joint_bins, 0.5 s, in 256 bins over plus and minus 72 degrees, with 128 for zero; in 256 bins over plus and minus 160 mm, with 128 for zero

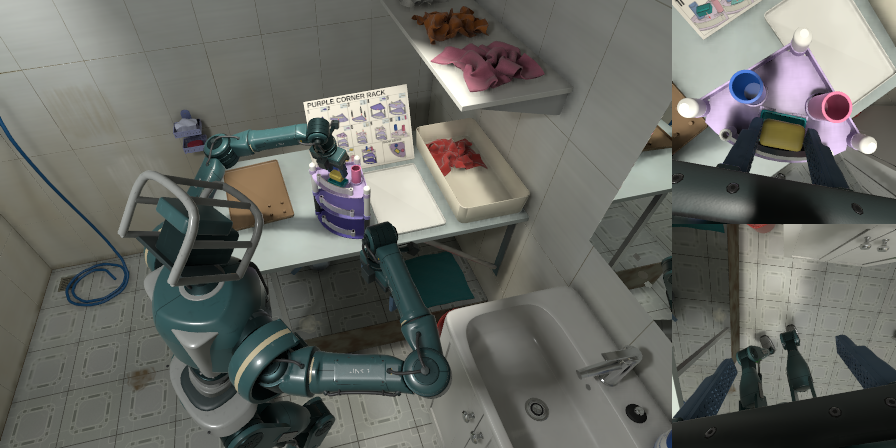R joints 107 52 -84 116 -72 102 -103, 380 -202 227, 0 0 -100, -18 -98 0, 110. L joints 109 33 -91 80 -93 92 59, 584 195 264, 33 8 -94, 23 -97 0, 47. Torso joints 391. Base. Camera -70 -630 1165, 41 54 -74, 75 -66 -6

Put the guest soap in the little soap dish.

128 128 128 128 128 128 128 255 126 129 127 129 127 126 129 86 128 128 128 128
